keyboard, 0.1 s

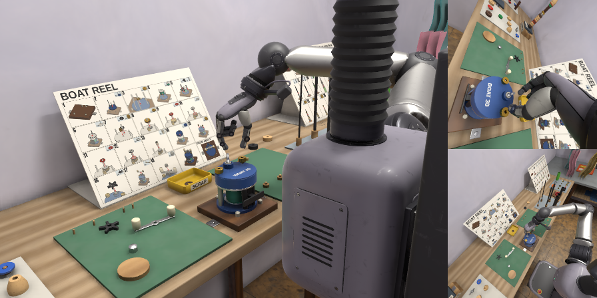R 6 284 787, 0 100 0, -99 0 -14, 15, tips 13 19 104, 13 57 105, 5 37 62, -8 34 55. Base. Camera 429, -2 35 94, 100 5 0

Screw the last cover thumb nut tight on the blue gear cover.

> d1 w1 q4 x10 thumb 0 -1 0
